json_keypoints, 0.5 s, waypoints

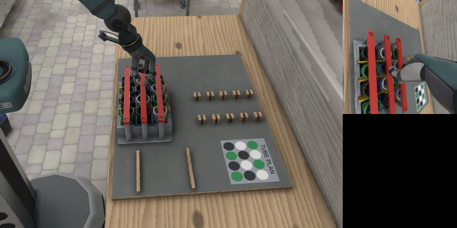R 506 -62 162, -16 -37 -91, 85 42 -32, 0, tips 46 56 113, 21 42 64, 5 48 120. Base. Camera 373 -868 843, 20 67 -71, 96 -26 2
{"arm": {"points": [524.4, -17.4, 271.9, 497.3, -66.3, 165.3, 514.3, -58.0, 159.0], "thumb": [46.4, 56.2, 113.4], "index": [20.9, 42.1, 63.8], "middle": [4.7, 47.6, 120.1]}, "base": [0.0, 0.0, 0.000]}

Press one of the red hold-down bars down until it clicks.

{"arm": {"points": [545.2, -40.0, 279.1, 520.8, -66.8, 164.2, 540.3, -63.5, 161.1], "thumb": [46.5, 55.9, 113.8], "index": [20.7, 41.5, 64.3], "middle": [4.7, 47.4, 120.0]}, "base": [0.1, 0.0, 0.000]}
